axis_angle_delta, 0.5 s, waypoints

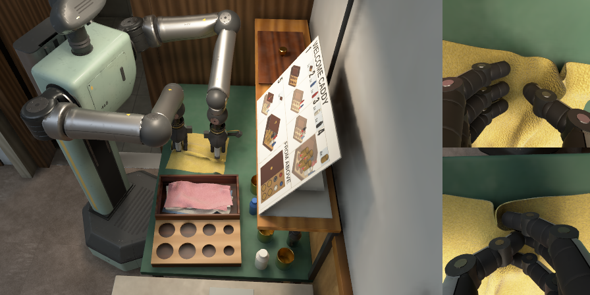R 308 107 819, -1 1 -100, -46 89 1, 0, tips 0 0 140, 23 -4 143, 0 9 148, -23 -6 143. L 462 152 823, -1 1 -100, 42 -91 -2, 14, tips 0 16 145, 23 -15 146, 0 -15 147, -23 -15 147. Base. Camera 908 -696 2065, -28 55 -78, 89 45 0

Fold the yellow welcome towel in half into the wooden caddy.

right position: 0.0 0.0 -0.1; rotation: -0.25 0.69 0.68 0.8; thumb: 0.0 0.6 -0.4; index: 0.0 -0.1 0.0; middle: 0.0 -1.4 -0.6; ring: 0.0 0.0 0.0
left position: -0.3 1.0 0.5; rotation: -0.04 -0.17 -0.99 2.4; gripper: 5.2; thumb: 0.0 2.1 0.0; index: 0.0 -2.1 0.0; middle: 0.0 -2.0 0.0; ring: 0.0 -2.0 0.0
base: 0.0 0.0 0.0
